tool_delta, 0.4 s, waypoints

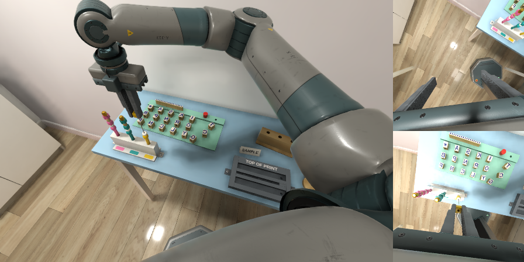R -197 393 369, 0 100 0, 98 0 -22, 16. L -554 259 114, 0 100 0, 94 0 35, 128. Base. Camera 648, 0 80 60, 100 0 0

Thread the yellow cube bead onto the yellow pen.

R500499501500500500494 L500501500 B500500500
